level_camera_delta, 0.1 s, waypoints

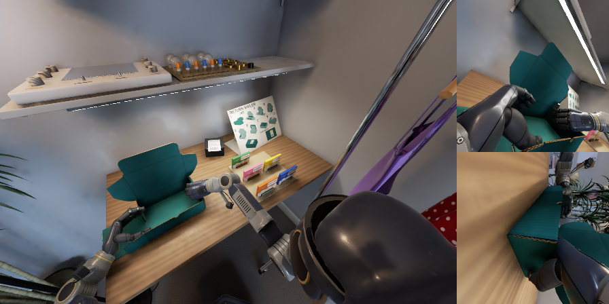R -164 625 455, -38 67 64, -85 3 -53, 5, tips 10 36 122, 21 56 123, 4 57 124, -12 56 121, -27 59 109. L -325 570 288, 78 16 60, 53 35 -78, 64, tips 5 -4 123, 21 -83 126, 4 -83 126, -12 -83 121, -27 -84 109. Base. Camera 652, 0 64 77, 100 0 0

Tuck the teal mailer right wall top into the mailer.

R496502506502496504495t507517494i500496498m499497499r499498500l500501500 L490470500499500499501t509498501i500498500m500498500r497491500l501499500 B500500500
